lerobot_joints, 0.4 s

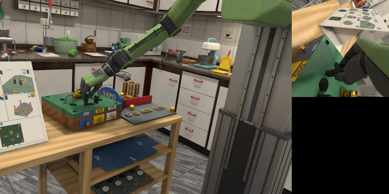R joints -34 54 92 -18 28, 343 -513 919, 15 -43 -89, 98 20 7, 0, tips 14 38 124, 16 57 126, 6 44 66, -10 36 64. Torso joints 899. Base. Camera 686 405 1225, -56 -78 -28, -83 55 12
{"j1.pos": -33.7, "j2.pos": 54.3, "j3.pos": 91.6, "j4.pos": -17.6, "j5.pos": 27.6, "grip.pos": 0, "thumb_x.pos": 13.8, "thumb_y.pos": 37.7, "thumb_z.pos": 124.1, "index_x.pos": 16.2, "index_y.pos": 56.5, "index_z.pos": 125.7, "middle_x.pos": 6.5, "middle_y.pos": 44.2, "middle_z.pos": 66.3, "ring_x.pos": -9.7, "ring_y.pos": 35.8, "ring_z.pos": 63.6, "t1.pos": 899.1, "forward.pos": 0.0, "left.pos": 0.0, "turn_left.pos": 0.0}

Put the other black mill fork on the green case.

{"j1.pos": -33.0, "j2.pos": 53.3, "j3.pos": 90.6, "j4.pos": -17.1, "j5.pos": 26.6, "grip.pos": 0, "thumb_x.pos": 17.0, "thumb_y.pos": 57.1, "thumb_z.pos": 116.2, "index_x.pos": 19.4, "index_y.pos": 36.3, "index_z.pos": 116.8, "middle_x.pos": 6.4, "middle_y.pos": 44.1, "middle_z.pos": 66.8, "ring_x.pos": -9.8, "ring_y.pos": 36.5, "ring_z.pos": 62.8, "t1.pos": 899.0, "forward.pos": 0.0, "left.pos": 0.0, "turn_left.pos": 0.0}
